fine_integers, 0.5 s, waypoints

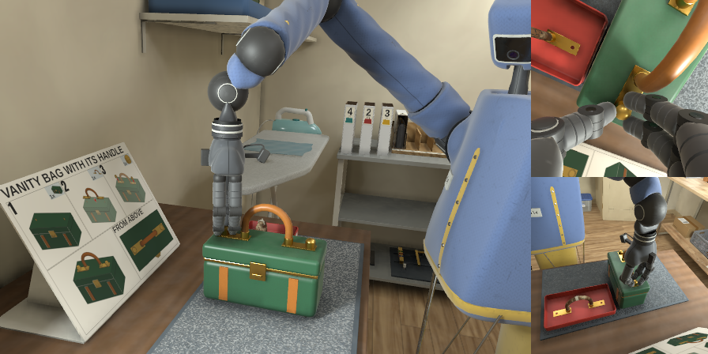R 664 232 161, 0 1 -100, -27 96 1, 7, tips 0 -15 176, 15 14 177, -15 15 177. Camera 497 1051 496, 10 -96 -27, -99 -12 5
66374,23177,16082,-4280,31120,144,692,0,-1520,17577,1517,1356,17660,-1517,1489,17722

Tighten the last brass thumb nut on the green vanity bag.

65972,23261,16143,10049,29786,129,0,0,-248,17059,1517,601,17446,-1517,334,17260
